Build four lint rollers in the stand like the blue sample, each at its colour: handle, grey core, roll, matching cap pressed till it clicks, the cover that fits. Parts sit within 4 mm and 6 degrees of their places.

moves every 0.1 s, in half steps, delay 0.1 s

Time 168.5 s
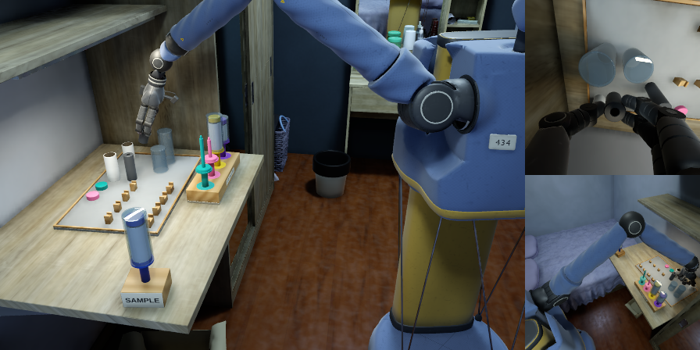C529 R391661635463593505496503400024t500478676i515524678m485525678e505525573

R561442449503476497500i500490497
R561450449504474486500t500514495m500488496
R561456449503472479500e514480456
R566460447502472477500i500489497e512484455
R574462444502472477500e515482454
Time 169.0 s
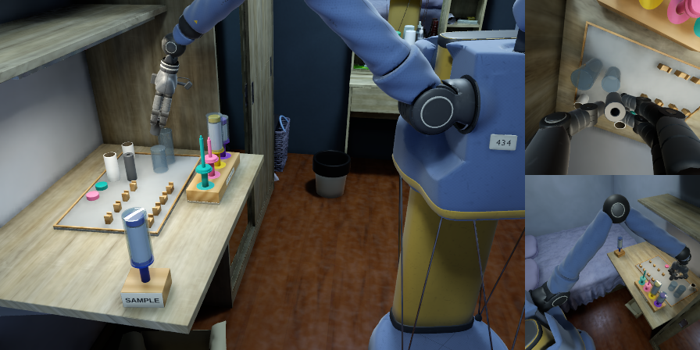C529 R408648621472596500521507402024t500478676i515524678m485525678e514513558

R581462445502472477500
R585466445502474477500
R585468445502474477500
R583472444504474478500e517490440
R582476446503476479500e515494434
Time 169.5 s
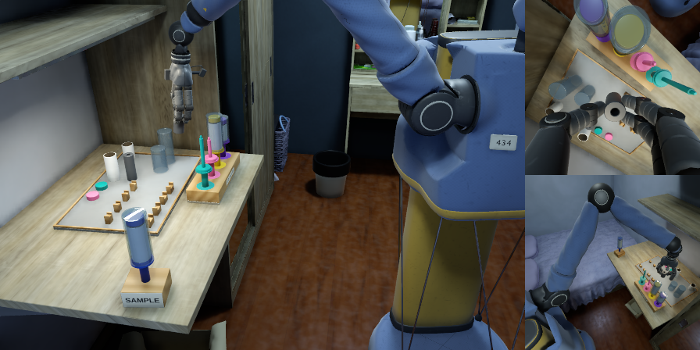C529 R430639605490600499546504411024t500478676i515524678m485525678e523505540

R582482447501476483500e515496439
R570490458500476487500e508502444
R550498472500482491500e489518448
R528504487500488496500e475528458
R514504493499492497500t500512496i500491497m500490497e474528475
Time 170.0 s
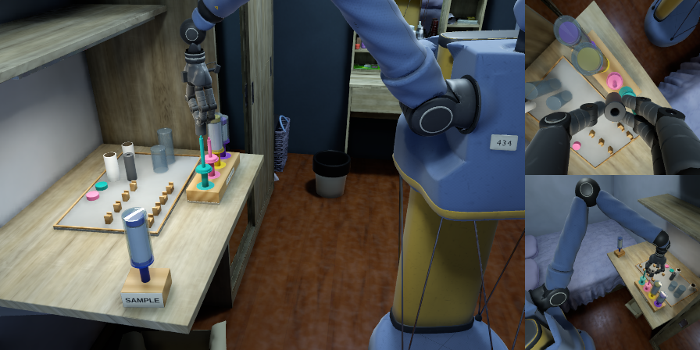C529 R446638594499600501562501421024t500478676i515524678m485525678e525506522

R508502497t500510496i500492497m500491497e478520490
Rt500509497i500493498m500492498
hold
Rt500510497
hold
